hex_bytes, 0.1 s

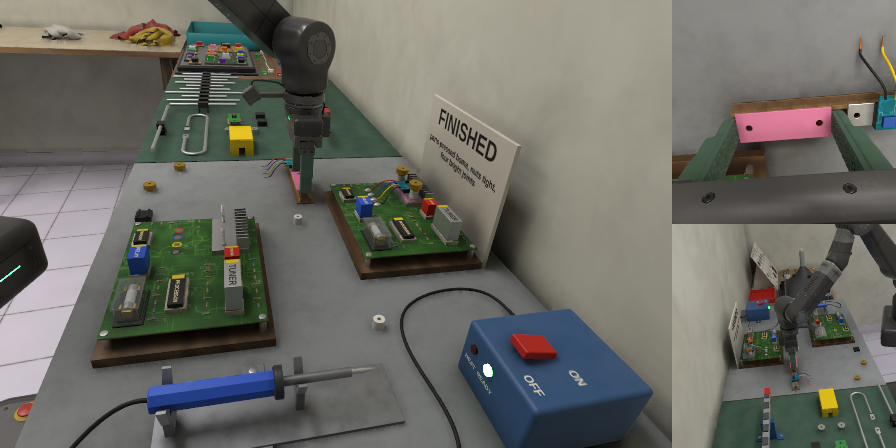R -41 326 721, 0 100 0, -23 0 97, 79. Base. Camera 361, 3 51 86, 100 -7 0

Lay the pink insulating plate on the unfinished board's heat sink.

88C7387568008008005FC800800800
